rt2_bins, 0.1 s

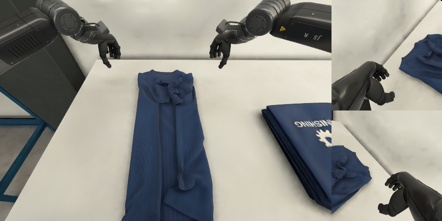R 653 -209 156, 5 1 -100, 97 24 5, 55, tips 15 13 124, 21 82 125, 4 84 125, -13 81 122, -27 83 109. L 655 215 154, 6 -2 -100, -95 32 -6, 45, tips 15 -17 124, 21 -77 125, 4 -77 126, -13 -77 122, -28 -78 109. Base. Head 0 43. Camera 151 0 466, 62 0 -79, 0 -100 0

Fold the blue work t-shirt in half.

0 134 136 123 129 126 126 127 128 134 128 128 125 128 128 126 128 128 128 128 128 126 128 136 120 121 128 126 132 159 128 126 128 128 132 128 128 132 128 128 130 128 128 130 128 128 128 128 128 128
